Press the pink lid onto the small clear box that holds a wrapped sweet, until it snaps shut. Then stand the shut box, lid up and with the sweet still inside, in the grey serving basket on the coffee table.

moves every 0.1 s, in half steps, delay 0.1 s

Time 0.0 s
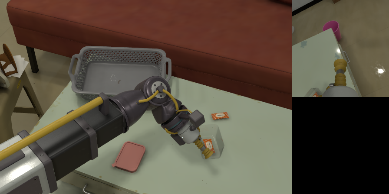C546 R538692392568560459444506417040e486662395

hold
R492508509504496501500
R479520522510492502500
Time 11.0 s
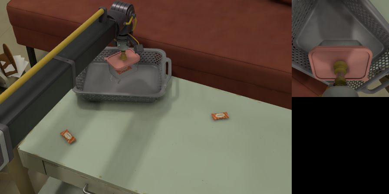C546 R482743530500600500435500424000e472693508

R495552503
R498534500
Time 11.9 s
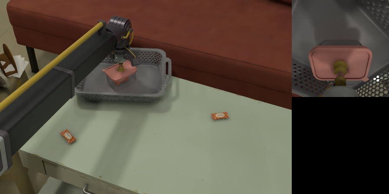C546 R481754531500600500435500424000e472701509

R500502500
R500500500
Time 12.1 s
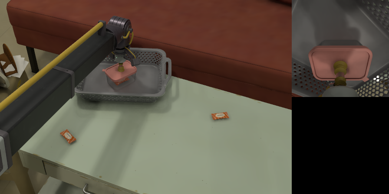C546 R481754531500600500435500424040e472701509

R500498500
R500494500
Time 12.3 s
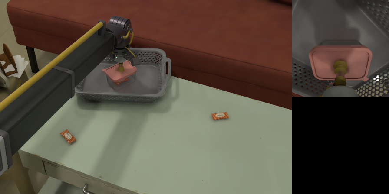C546 R481754531500600500435500424040e472701509

R500486500502500500500
R500466500509500496500
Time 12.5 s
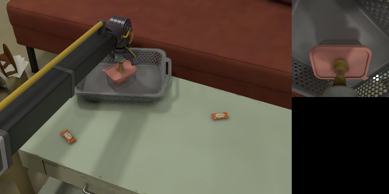C546 R481753532500600500435500424040e472700509

R500448498520500492500
R498434498529500487500
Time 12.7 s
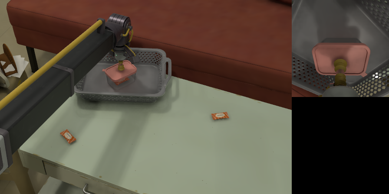C546 R481748532503600506435507424040e470696506

R499430496533500486500
R497432493536500485500
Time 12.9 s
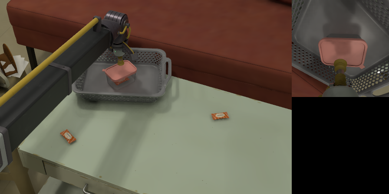C546 R481741531507598518436518425040e468690500

R496434489536500485500
R493436482536500485500
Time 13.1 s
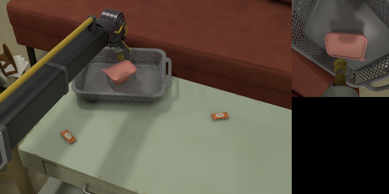C546 R481735530512595530437531428040e465686493

R490438478536500485500
R487442471536500485500
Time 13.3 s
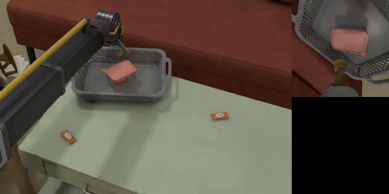C546 R480728528517590541439542433040e462682486

R485444464536500485500
R482448458536500485500
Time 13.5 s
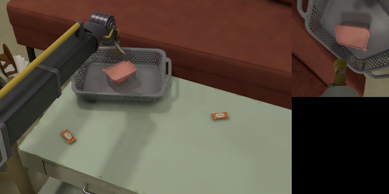C546 R478723525522583551442553439040e458680477

R480452455536500485500
R482462458531500486500
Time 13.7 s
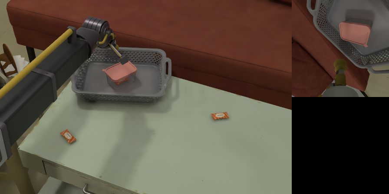C546 R477718520526575561445563446040e455679468

R485472464525500488500
R490484478513500494500
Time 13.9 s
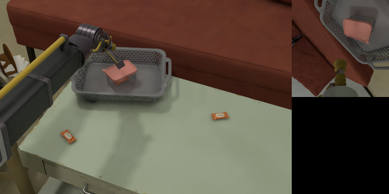C546 R475715516529568568447570452040e452679461

hold
hold
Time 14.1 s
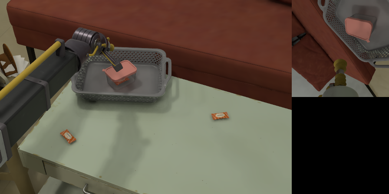C546 R474714515529566569448572453040e451679459

hold
hold
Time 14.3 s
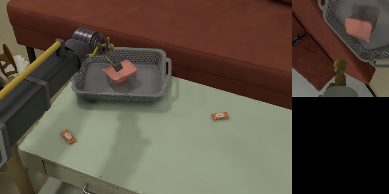C546 R474714515529566569448571453040e451679459

hold
hold
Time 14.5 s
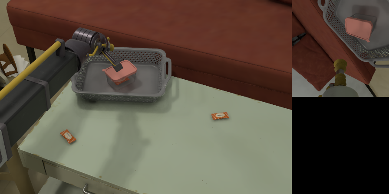C546 R474714515529566569448571453040e451679459

hold
hold
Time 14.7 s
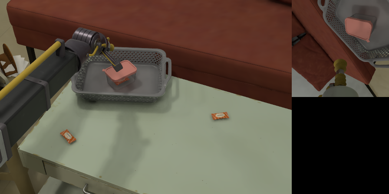C546 R474714515529566569448571453040e451679459

hold
hold
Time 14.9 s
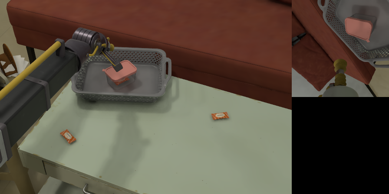C546 R474714515529566569448571453040e451679459

done
